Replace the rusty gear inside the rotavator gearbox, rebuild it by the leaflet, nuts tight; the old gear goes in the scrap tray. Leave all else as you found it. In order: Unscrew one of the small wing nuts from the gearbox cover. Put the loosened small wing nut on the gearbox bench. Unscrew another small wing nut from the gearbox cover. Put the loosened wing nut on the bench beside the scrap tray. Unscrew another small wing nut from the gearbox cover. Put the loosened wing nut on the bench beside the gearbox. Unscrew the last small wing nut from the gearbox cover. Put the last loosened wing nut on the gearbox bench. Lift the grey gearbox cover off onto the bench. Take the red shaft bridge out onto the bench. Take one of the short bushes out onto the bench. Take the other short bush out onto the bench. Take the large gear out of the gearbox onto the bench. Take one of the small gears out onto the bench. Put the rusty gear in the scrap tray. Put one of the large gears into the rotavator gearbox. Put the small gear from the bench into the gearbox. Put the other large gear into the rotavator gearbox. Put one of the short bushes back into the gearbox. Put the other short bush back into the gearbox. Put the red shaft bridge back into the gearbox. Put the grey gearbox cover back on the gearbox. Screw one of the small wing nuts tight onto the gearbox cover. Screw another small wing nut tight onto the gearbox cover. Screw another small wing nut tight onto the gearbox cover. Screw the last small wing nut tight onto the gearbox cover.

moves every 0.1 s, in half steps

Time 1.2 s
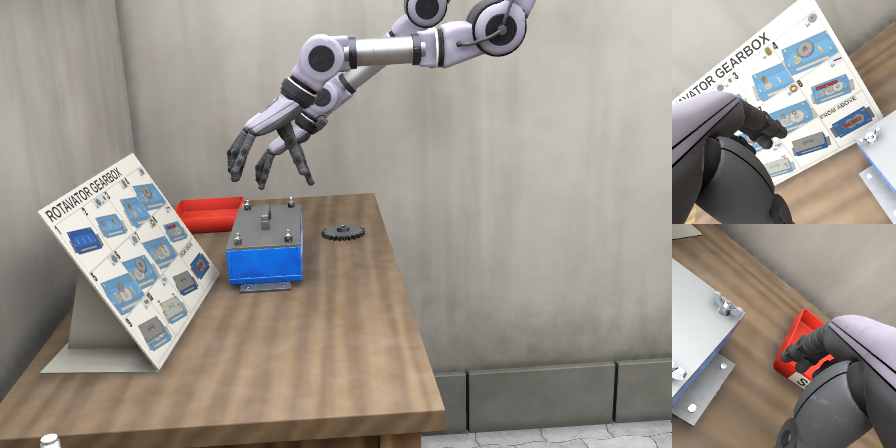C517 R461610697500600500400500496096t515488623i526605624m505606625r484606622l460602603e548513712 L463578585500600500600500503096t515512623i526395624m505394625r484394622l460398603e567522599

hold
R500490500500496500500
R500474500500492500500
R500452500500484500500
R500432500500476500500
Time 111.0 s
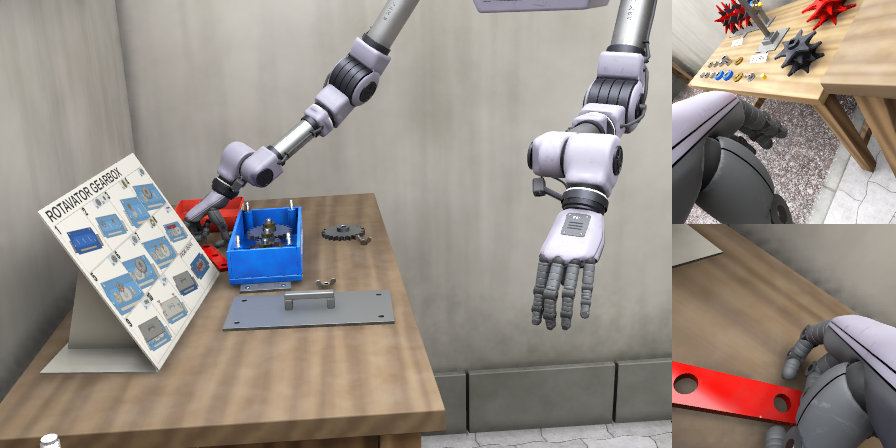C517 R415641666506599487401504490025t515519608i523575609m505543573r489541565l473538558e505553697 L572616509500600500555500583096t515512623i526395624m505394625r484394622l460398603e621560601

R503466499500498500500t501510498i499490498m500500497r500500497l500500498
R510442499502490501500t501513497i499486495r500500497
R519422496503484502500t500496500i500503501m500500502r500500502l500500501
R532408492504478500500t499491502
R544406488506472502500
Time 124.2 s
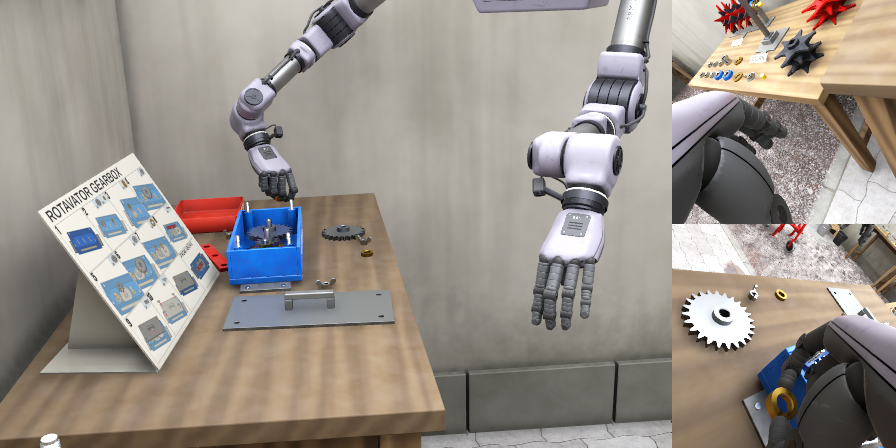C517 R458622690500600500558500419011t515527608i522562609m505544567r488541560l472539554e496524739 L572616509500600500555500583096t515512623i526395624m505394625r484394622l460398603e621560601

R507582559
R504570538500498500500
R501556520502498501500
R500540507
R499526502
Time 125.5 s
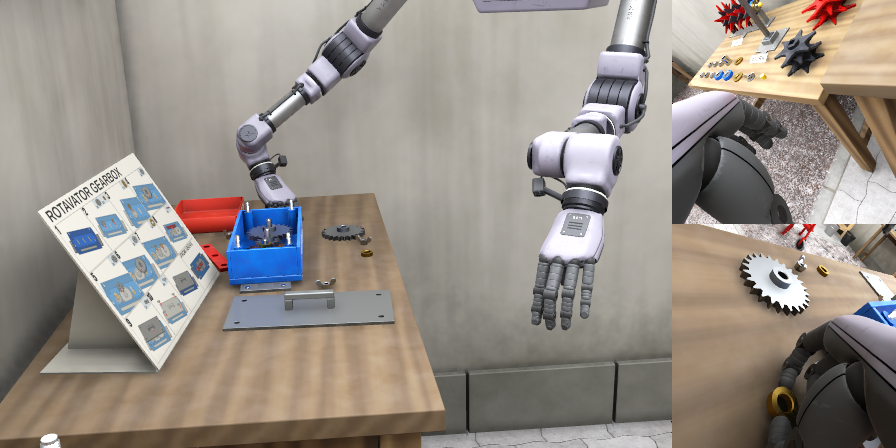C517 R459641700500600500560500420012t515526608i522563609m505544567r488541560l472539554e501540727 L572616509500600500555500583096t515512623i526395624m505394625r484394622l460398603e621560601

R501500498i500501500
Rt500496500i500504500
Rt500493502i501509501m500500502r500499502l500499502
Rt500493501i501510501m500500505r500499504l500499504
Ri501509501m500500505r500499504l500499504
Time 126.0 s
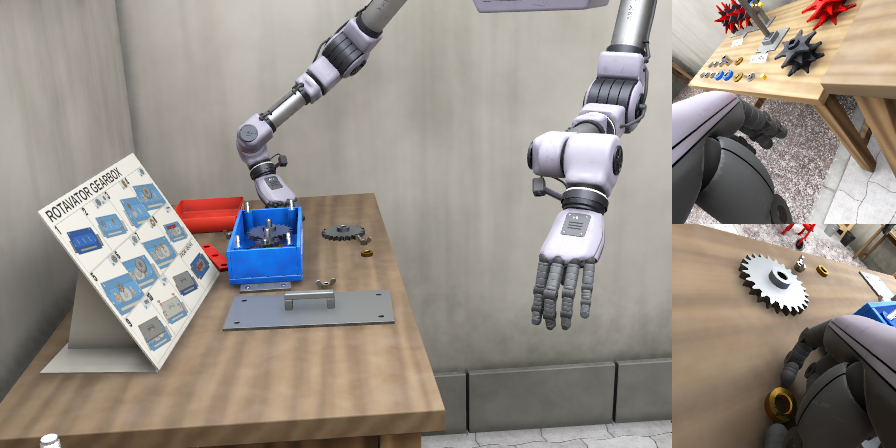C517 R459641700500600500560500420022t516520608i523570609m505544569r489540562l473538556e501540727 L572616509500600500555500583096t515512623i526395624m505394625r484394622l460398603e621560601

Rm500500504r500500504l500499503
Rt500501500i500502501m500500503l500499502
R500498500t500503500i500498500
R501482498t500505500i499496500m500500498r500500498l500501498
R499460494t500501500i500499500m500500501r500500501l500500501
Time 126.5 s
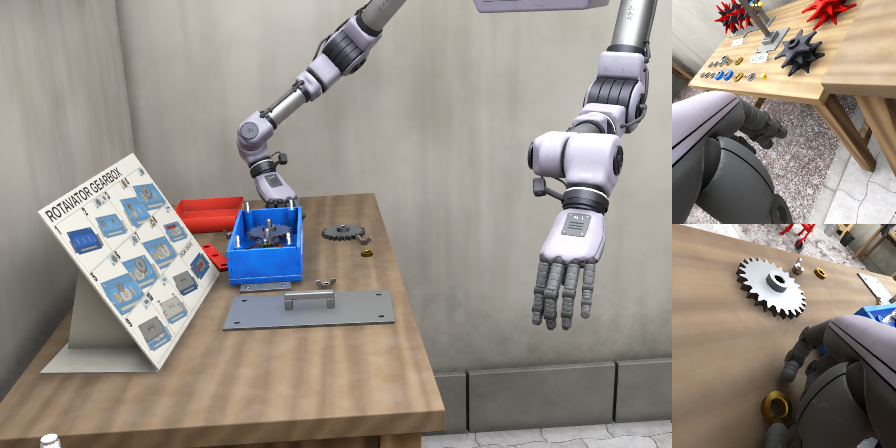C517 R459638699500600500560500420021t515522608i523571609m505544573r489540565l473538558e501538729 L573616509500600500555500583096t515512623i526395624m505394625r484394622l460398603e621560601

R494428487t500499500m500500501r500500501l500500501
R494406472t500497500i500502500
R494394458t500498500
R495396445
R492418421
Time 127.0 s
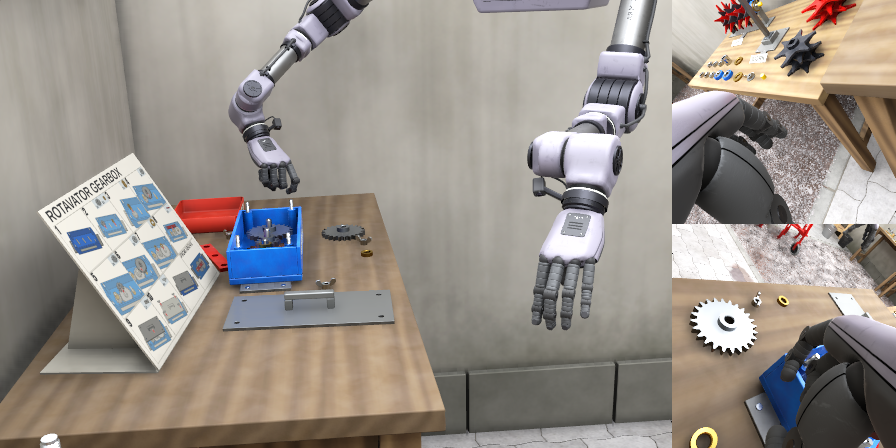C517 R458616691499600501560501420024t515519608i523573609m505544574r489540566l473538559e492516741 L572616509500600500555500583096t515512623i526395624m505394625r484394622l460398603e621560601

R489450400498502499500
R487486384
R485516388
R484538399
R488548416
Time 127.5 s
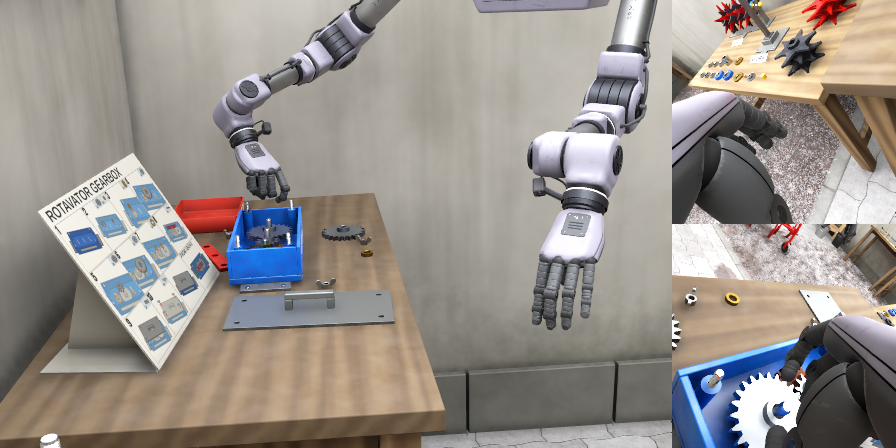C517 R454615661501600500559500420024t515519608i523573609m505544574r489540566l473538559e496535726 L572616509500600500555500583096t515512623i526395624m505394625r484394622l460398603e621560601

R493542445
R497528467
R497514486
hold
hold
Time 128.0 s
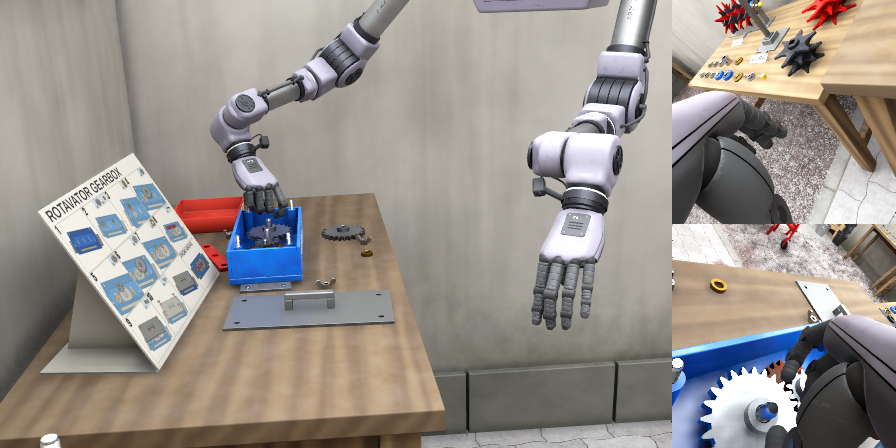C517 R453620655500600500560500420024t515519608i523573609m505544574r489540566l473538559e498544714 L572616509500600500555500583096t515512623i526395624m505394625r484394622l460398603e621560601

hold
hold
R500520500
R500540500
R503544499
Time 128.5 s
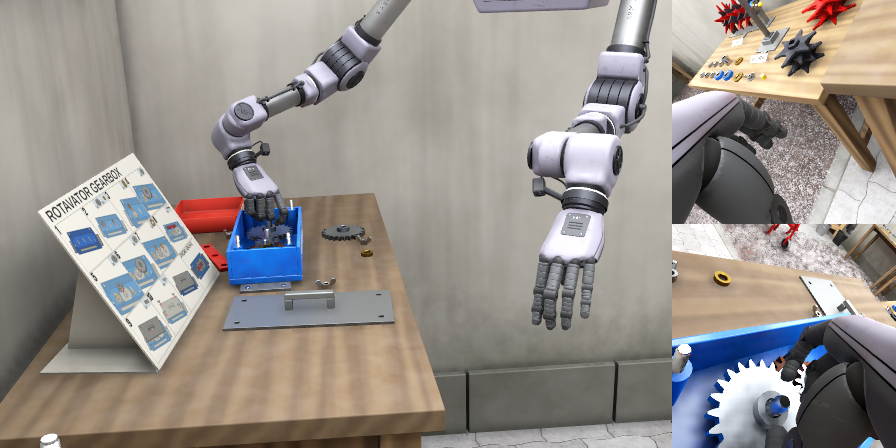C517 R453625655500600500559500420024t515519608i523573609m505544574r489540566l473538559e499545711 L572616509500600500555500583096t515512623i526395624m505394625r484394622l460398603e621560601

R500536500t500503500i500499500
R500520500t500506500i499495500
R500508500
Ri500496501
Ri499496501
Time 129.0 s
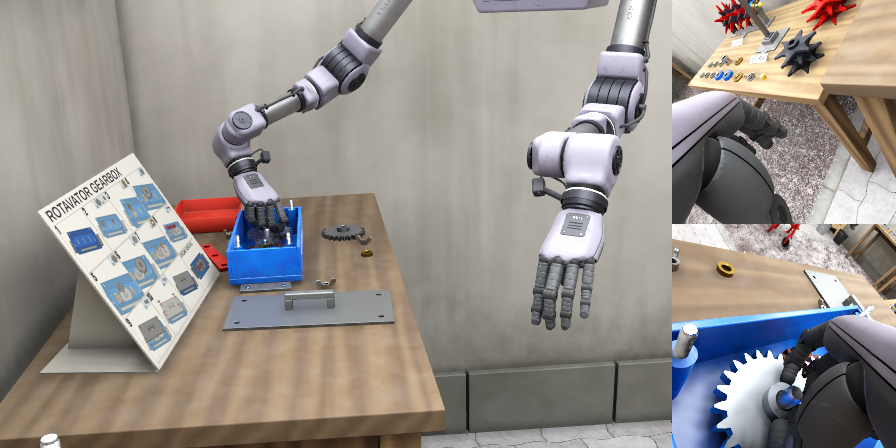C517 R453628655500600500560500420016t515524608i523568609m505544574r489540566l473538559e500547708 L572616509500600500555500583096t515512623i526395624m505394625r484394622l460398603e621560601

hold
Rt500496501i499496501
Rt501501500i500498500
Rt501509497i499492496m500500497r500500498l500500498
Rt502517494i499487493r500500497
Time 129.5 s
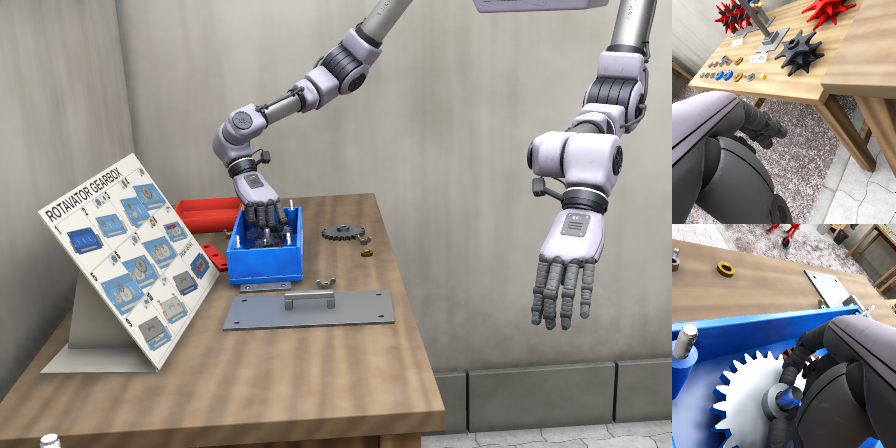C517 R453629655500600500560500420014t516525607i523564608m505544573r489540565l473538558e500547708 L572616509500600500555500583096t515512623i526395624m505394625r484394622l460398603e621560601

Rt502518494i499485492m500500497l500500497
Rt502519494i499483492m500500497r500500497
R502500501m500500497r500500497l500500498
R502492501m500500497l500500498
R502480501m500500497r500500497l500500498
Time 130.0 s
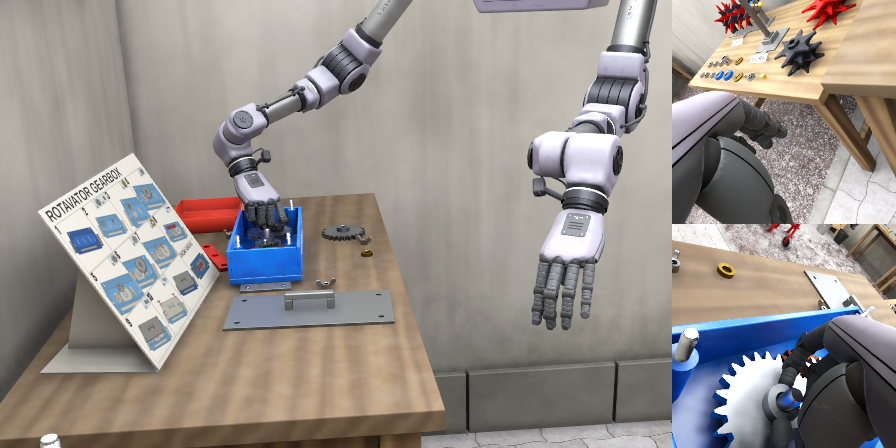C517 R453628655500600500559500420013t514526609i522564610m505544568r489540561l473538555e500547708 L573616509500600500555500583096t515512623i526395624m505394625r484394622l460398603e621560601

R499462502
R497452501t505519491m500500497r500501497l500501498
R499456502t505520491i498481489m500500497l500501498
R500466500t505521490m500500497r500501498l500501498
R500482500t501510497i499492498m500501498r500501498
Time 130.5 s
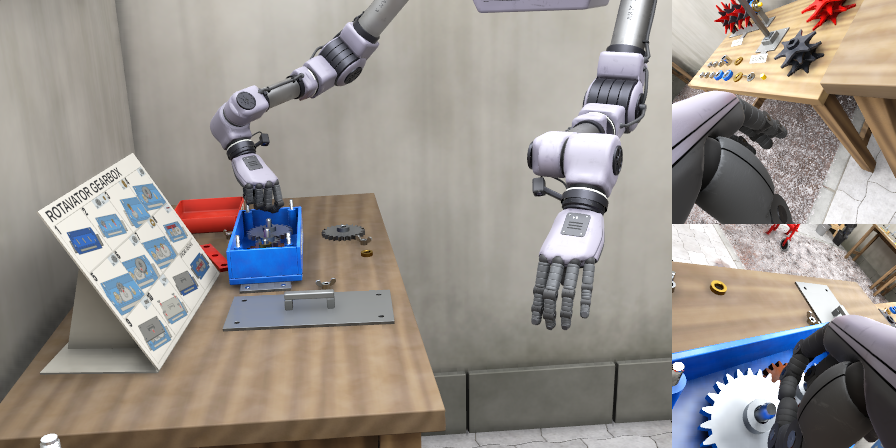C517 R453618655500600500560500420000t517540603i521551603m505544564r488542557l473539552e498543716 L572616510500600500555500583096t515512623i526395624m505394625r484394622l460398603e621560601

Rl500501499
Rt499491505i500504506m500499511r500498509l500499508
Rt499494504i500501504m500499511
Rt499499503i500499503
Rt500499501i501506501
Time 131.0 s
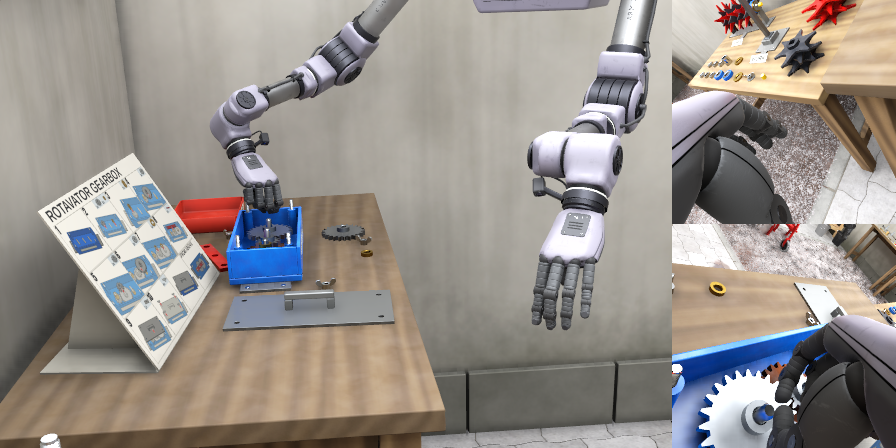C517 R453618655500600500559500420000t515537608i521552609m505543574r489540565l473538560e498543716 L572616509500600500555500583096t515512623i526395624m505394625r484394622l460398603e621560601

Rt500495500i501510500
Rt500490500i501513500
Rt500489501i501511500
Rt500489500i501511500
Rt500491501i501509500
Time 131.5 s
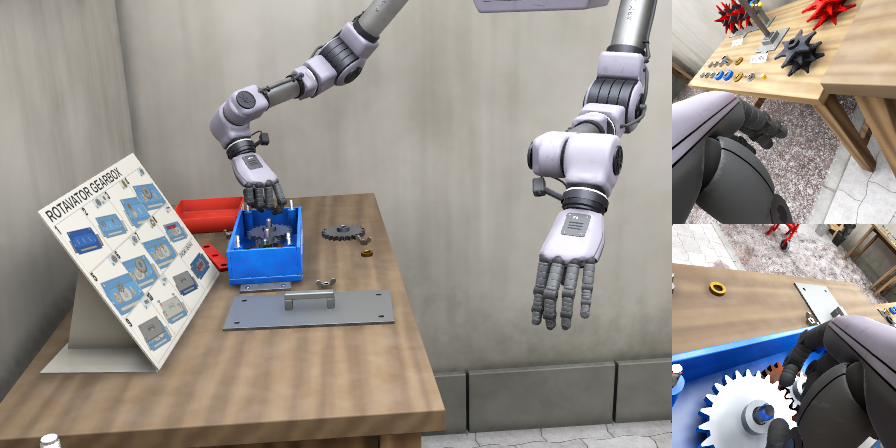C517 R453618655500600500559500420018t516523609i523570609m505544574r489540566l473538560e498543716 L572616509500600500555500583096t515512623i526395624m505394625r484394622l460398603e621560601

Rt500494500
hold
Rt500499499
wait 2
R500506500
R500512500
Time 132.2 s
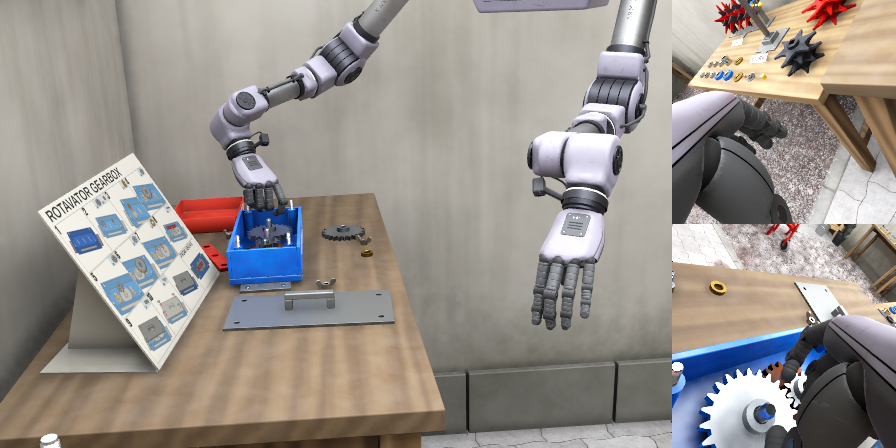C517 R453618655500600500559500420024t516519608i523574609m505544574r489540566l473538560e498543715 L572616509500600500555500583096t515512623i526395624m505394625r484394622l460398603e621560601

hold
hold
hold
R500520500
R500540500
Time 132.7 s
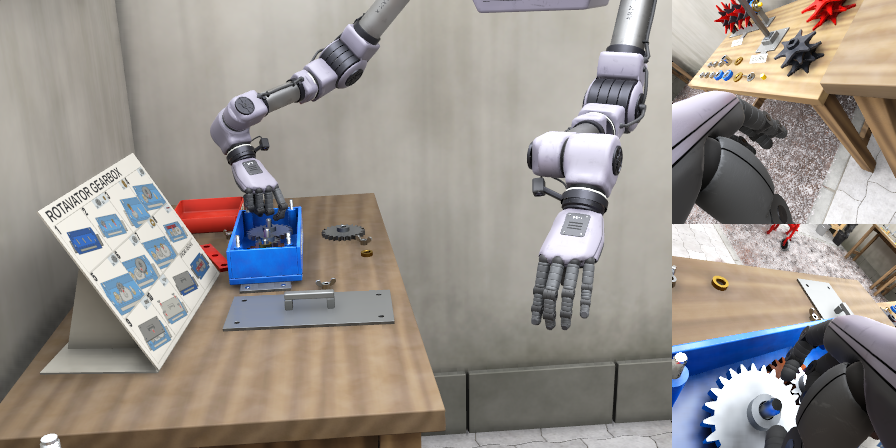C517 R453622655500600500559500420024t516519608i523574609m505544574r489540566l473538560e498544713 L572616510500600500555500583096t515512623i526395624m505394625r484394622l460398603e621560601

R503544499
R500536500t500503500i500498500
R500520500t500506500i500495500
hold
Ri500496500
